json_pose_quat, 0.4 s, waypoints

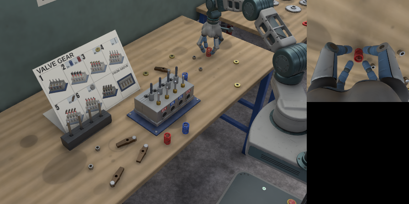R 603 -370 43, 0 0 -100, 53 85 0, 49, tips 0 -35 157, 33 0 156, 0 33 156, -33 0 156. Base. Camera -34 1019 996, 44 -60 -67, -81 -58 -1
{"arm": {"position": [0.603, -0.370, 0.043], "rotation": [0.001, 0.274, 0.962, 0.001], "gripper": 0.049, "thumb": [0.000, -0.035, 0.157], "index": [0.033, 0.000, 0.156], "middle": [0.000, 0.033, 0.156], "ring": [-0.033, 0.000, 0.156]}, "base": [0.000, 0.000, 0.000]}

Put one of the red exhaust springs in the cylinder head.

{"arm": {"gripper": 0.038, "thumb": [0.000, -0.028, 0.157], "index": [0.028, 0.000, 0.157], "middle": [0.000, 0.028, 0.157], "ring": [-0.028, 0.000, 0.157]}}
